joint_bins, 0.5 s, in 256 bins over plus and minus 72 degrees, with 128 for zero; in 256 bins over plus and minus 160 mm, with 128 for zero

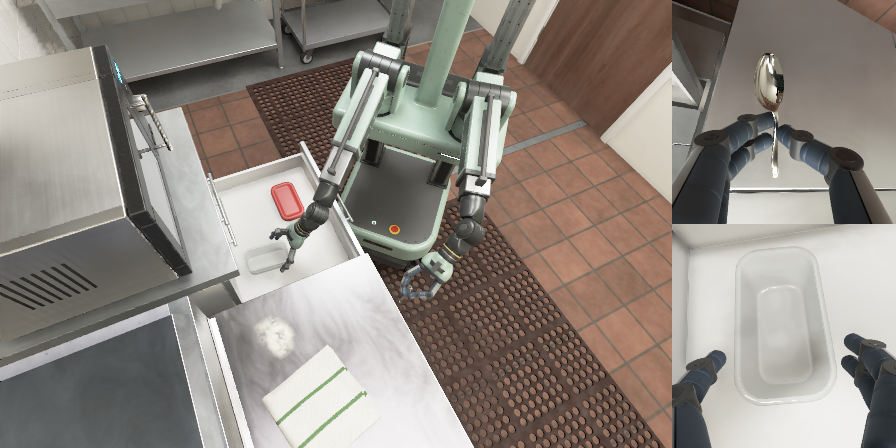R joints 4 66 94 -36 -47 158, 603 -315 56, 35 -45 -82, -79 -61 0, 114, tips 0 -66 145, 12 65 146, -12 65 146. L joints 8 80 32 41 -43 -144, 657 144 230, 69 -36 -63, 44 90 -3, 1, tips 0 1 142, 12 -15 148, -12 -18 147. Torso joints 410. Camera 1086 20 1239, -49 -14 -86, -35 94 5

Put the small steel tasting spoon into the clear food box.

124 142 96 133 114 123 230 128 128 128 128 128 128 128 128 128 128 128 128 128 128 128 0 128 128 128 128 128 128 128 128 128 128
